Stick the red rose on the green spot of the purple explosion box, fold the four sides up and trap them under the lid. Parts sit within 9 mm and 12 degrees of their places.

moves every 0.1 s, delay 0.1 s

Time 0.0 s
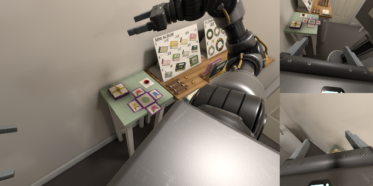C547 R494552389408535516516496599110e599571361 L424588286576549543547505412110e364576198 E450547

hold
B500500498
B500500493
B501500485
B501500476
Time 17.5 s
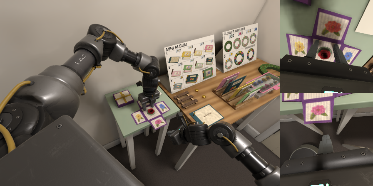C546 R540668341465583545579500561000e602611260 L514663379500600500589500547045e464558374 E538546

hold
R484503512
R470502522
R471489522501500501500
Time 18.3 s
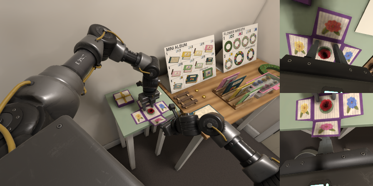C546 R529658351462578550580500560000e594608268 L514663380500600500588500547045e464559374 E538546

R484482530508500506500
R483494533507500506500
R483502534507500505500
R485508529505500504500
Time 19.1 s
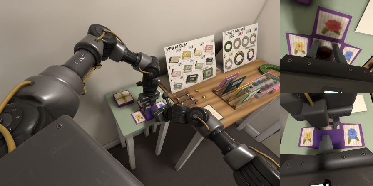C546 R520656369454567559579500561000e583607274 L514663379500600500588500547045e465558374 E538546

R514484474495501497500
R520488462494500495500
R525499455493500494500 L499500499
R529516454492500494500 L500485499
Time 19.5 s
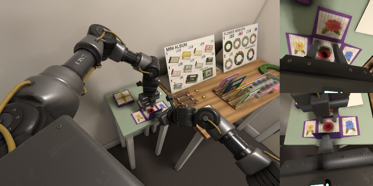C546 R526652356459573554579500561000e593607269 L514663379500600500589500547044e464558374 E538546

R532528458491500494500 L500466499
R531537467492500494500e516512480 L501449499500496500500
R529538476493500495500e510511484 L501447495500490500500
R519527486495500497500 L503464487500476501500
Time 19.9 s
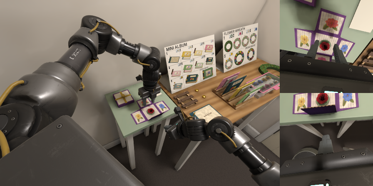C546 R538665343465581546580500560000e601611261 L514647378500600500586500552045e461548374 E538546

R508511495 L505484480500463501500e501493500
R501503500 L505497476499455500500e506502499
L505500475499453500500
L505501475499453500500
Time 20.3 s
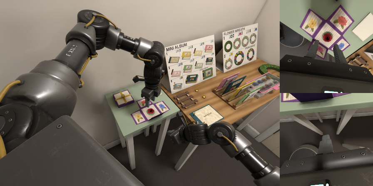C546 R540668341466583544580501560000e601611260 L516643371500600500553500585045e461547374 E538546

L506501475500452500500
L506501475500452500500
L506501475500454500500e511503499
L505501478499459500500e512496498
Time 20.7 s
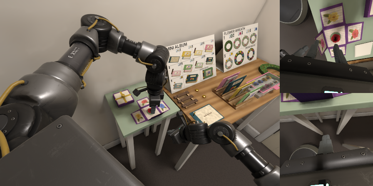C546 R540668341466583544580501560000e601611260 L518643360500600500484500599045e464550374 E538546

L504501482499467500500e511492498
L502500490499480500500
L501499496500492500500
hold
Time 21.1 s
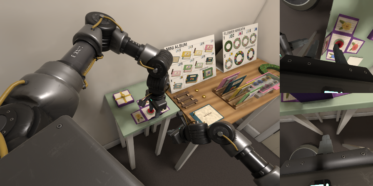C546 R540668342466583545580501560000e601612261 L519643355500600500454500589045e467548373 E538546

hold
hold
L499518500
L498535501
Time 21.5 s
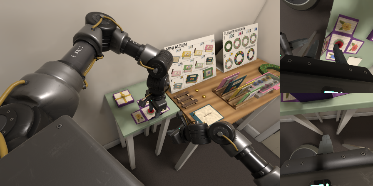C546 R540668342466583544580501560000e601612261 L519645356500600500454500589045e468550373 E538546

L497546502
R500500500 L498544502
L499533501
L499518500
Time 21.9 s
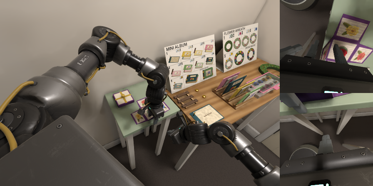C546 R540668341466583544580501560000e601612260 L518660356500600499454500589045e469560373 E538546

L500507499
L500502499
hold
hold
L499501501500500500460
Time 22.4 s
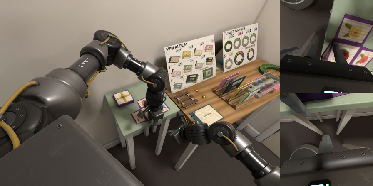C546 R540668341466583544580501560000e601612260 L518663356500600500454500589045e469563373 E538546

L498501503500500500460
L497501505500500500460
L498501506499500500470
L498501505e496496501
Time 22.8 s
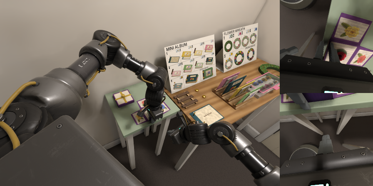C546 R541668341466583544580501560000e601612260 L518663358500600500454500589002e468563373 E538546

L498501504
hold
hold
hold
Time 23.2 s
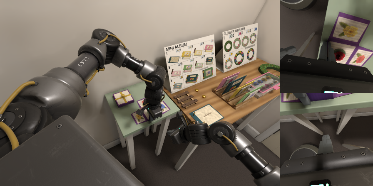C546 R540668341466583544580501560000e601612261 L517663359500600500454500589001e467562373 E538546

R494500495 L488500498500513500500
R489500490 L478499495500528500500
R490500491 L472499498500541500500
L475499503500547500500e480492502
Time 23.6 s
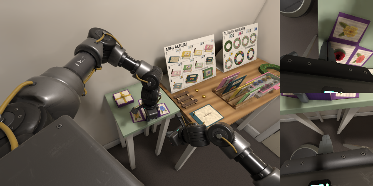C546 R537668339466583544580501560000e601613260 L510663358500600500485500599001e462561374 E538546

L479500511500552500500e481489502
R502500500e501501501 L484500517500554500500e484489501
Re500501499 L487500520500553500500e483498501
R498500502e499499498 L490500522500552500500e485501500
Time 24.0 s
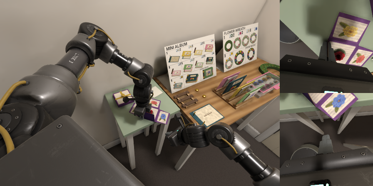C546 R538667339466583544580501560000e601613260 L504662362500600500545500589001e457557374 E538546

R483503510e484499510 L493502520500547500500
R469502519 L497502517500538500500
R471489520502500501500 L499501511500523500500
R483475514503500502500 L500501505500510500500
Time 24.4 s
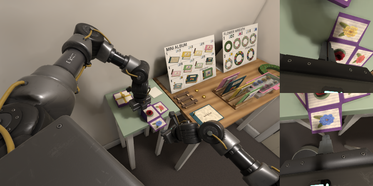C546 R529668344465582545580501561000e593612265 L502663370500600500588500548001e453557374 E538546

R491466513506500504500
R491467517507500506500
R488474524508500506500 L501501499
R485482530508500506500
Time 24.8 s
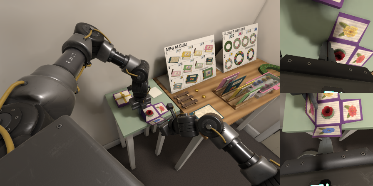C546 R525655351460576552580501561000e593609268 L501663370500600500589500546001e453557375 E538546

R482493534508500506500
R482502534507500505500
R485507528505500504500 L499501500
R490509520503500502500
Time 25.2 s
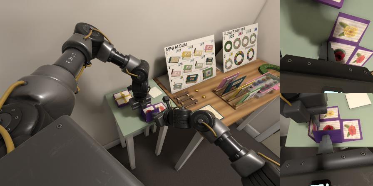C546 R518655364455568558579501561000e586608272 L502663370500600500589500546001e453557374 E538546

R495507510502500501500
R499501501
R506492488498500499500
R513485475495500497500e519499493
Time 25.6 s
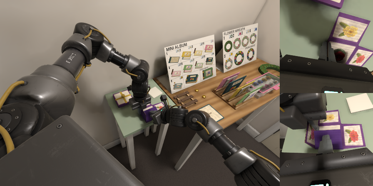C546 R518655364455568558579501561000e585609272 L502663370500600500589500546001e453557374 E538546

R520488463493500495500e525501488
R525500455492500494500 L500501500500502500500
R529516454492500493500 L501500506500513500500e500502500
R532529458492500493500 L503499512500527500500e500504500
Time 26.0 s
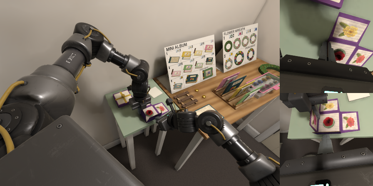C546 R527654349460576552579500561000e595610266 L502663371500600500592500540001e453558375 E538546

R532539468492500494500 L507499518500540500500
R529540477493500495500 L510500520500547500500
R519527487495500497500 L515500520500552500500e517500500
R508511494 L518500517500555500500e519500499
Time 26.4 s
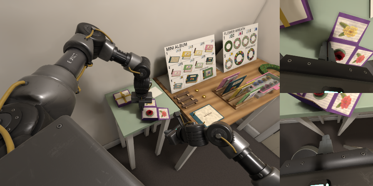C546 R537668339466582545580500561000e601613259 L505663378500600500598500481001e456558374 E538546

R501501499 L520500513500554500500
R497501501 L521500510501552500500
R484501511 L521500506501545500500
R470501519e486499510 L518501502500538500500e517503498
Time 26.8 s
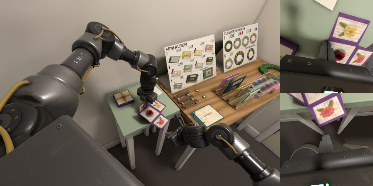C546 R536668340466583544580500561000e599613261 L513663383500600500564500423001e465556374 E538546

R471489520502500501500e477495518 L510502501500524500500
R482475515503500502500e489493511 L503501500
R490466515505500504500
R491467519507500506500
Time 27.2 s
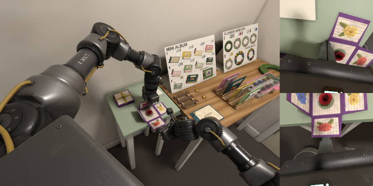C546 R528661346463580548579500561000e594611266 L516663383500600501546501411001e468557373 E538546

R488474524508500506500 L501501498
R484482530508500506500
R482493533508500506500
R482501533507500505500
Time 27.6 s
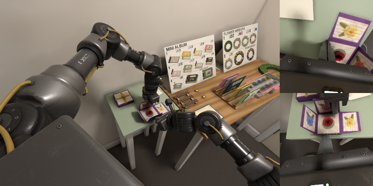C546 R522653356458573554579501561000e591609269 L516663383500600500546500411001e468557373 E538546

R485507528505500504500 L499501500
R490508520504500502500
R495507510
R499502501
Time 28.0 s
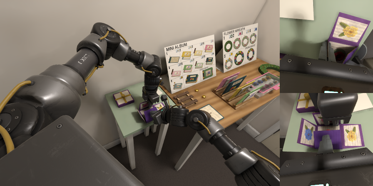C546 R517656366455567559579500561000e583609272 L516663383500600500546500411001e468557373 E538546

R506492488498500499500
R514485475495500497500
R521488463493500495500
R523497458493500494500e525504485
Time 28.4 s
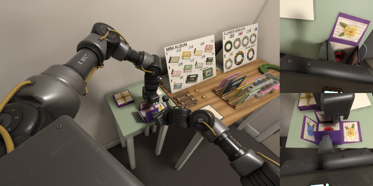C546 R521652358457571556579500561000e590608270 L516663383500600500546500411001e468557373 E538546

R517503469495500496500
R508503485497500498500
hold
hold
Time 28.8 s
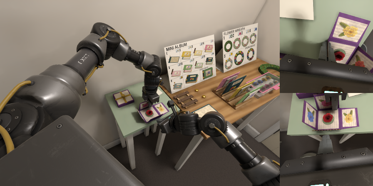C546 R526653350460575552579500561000e594610267 L516663383500600500546500411001e468557373 E538546

hold
L500501500
R506506493498500499500 L499501501500500500540
R517519479496500497500 L498500504500500500540
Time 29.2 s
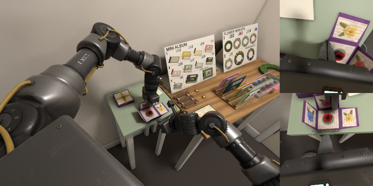C546 R526653349460576552579500561000e594610267 L516663383500600500546500411001e468557373 E538546

R527532471494500495500 L496499507500500500540
R530539472493500495500 L496497508500500500531
R525534481494500496500 L497488507
R513519491 L498471504
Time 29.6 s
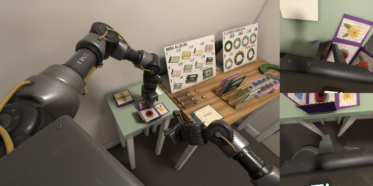C546 R535665340465582546580500561000e599613261 L515662385500600500546500411041e467557373 E538546

L499457500500496500500
L500450495500487500500
L500460490500475500500
R500500500 L501477486500463500500
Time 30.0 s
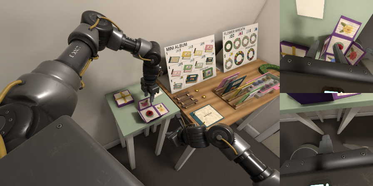C546 R538668338466583545580500561000e601614259 L515646385500600500555500417044e463548374 E538546

L501493483499454501500
L501500482499450501500
L501501481500450500500e498506501
L501501481500449500500e497505501
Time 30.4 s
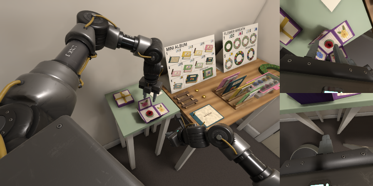C546 R538668338466583545580500561000e600614259 L515643377500600500596500472044e460549374 E538546

L500500481500450500500e500506500
L501501481500450500500e501504500
L502500481500449500500e503497500
L502501481499449500500e503498500
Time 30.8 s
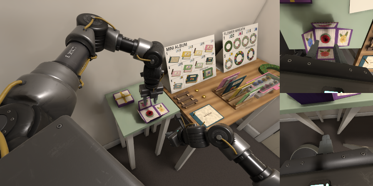C546 R538668338466583545580500561000e601614259 L515643370500600500592500540044e460549374 E538546

L502500481499449500500e503502500
L501501481499449500500e502507500
L501500481500449500500e504500500
L501500481500449500500e507496499
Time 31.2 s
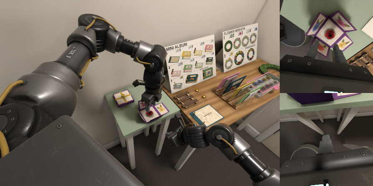C546 R538668339466583545580500561000e601613259 L516643364500600500553500585044e461550374 E538546

L501500481500450500500e507498499
L501500481499450500500e506503499
L501500482499452500500e504506500
L501500485500458500500e505504500
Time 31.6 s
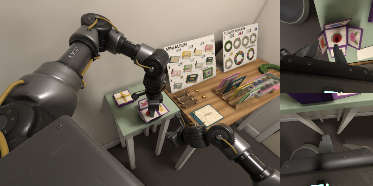C546 R538668339466583545580500561000e600614259 L516643355500600500480500598044e464550374 E538546

L500501488500469500500
L501500494500484500500
hold
hold
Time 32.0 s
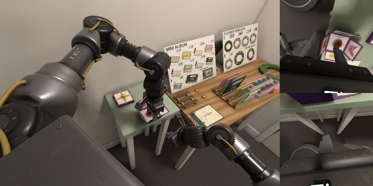C546 R538668339466583545580500561000e600614259 L516644352500600500454500589044e465551374 E538546

hold
L500517499
L500535497
L500546497
L500544499
